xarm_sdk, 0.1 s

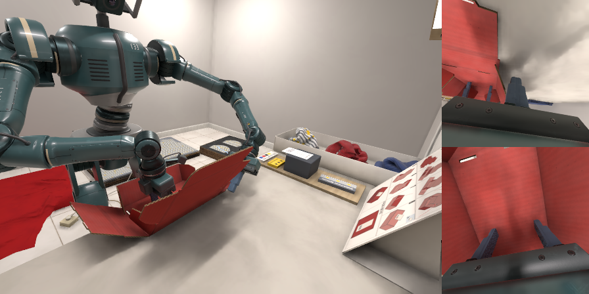R 423 -32 816, 0 17 -99, 100 4 0, 76. L 518 178 837, 12 -68 -73, 99 13 4, 0. Base. Camera 889 -302 1223, -63 69 -37, 72 69 7
right.set_servo_cartesian([422.7, -31.6, 816.2, 179.9, -9.9, 92.1])
right.set_gripper_position(587)
left.set_servo_cartesian([518.2, 177.9, 836.5, 176.8, 43.3, 95.4])
left.set_gripper_position(0)
base.move(0.0, 0.0, 0.0)

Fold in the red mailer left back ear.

right.set_servo_cartesian([421.1, -32.4, 805.2, 180.0, -9.8, 92.1])
right.set_gripper_position(588)
left.set_servo_cartesian([490.3, 175.7, 835.3, 171.5, 43.7, 91.8])
base.move(-0.1, 0.0, 0.0)
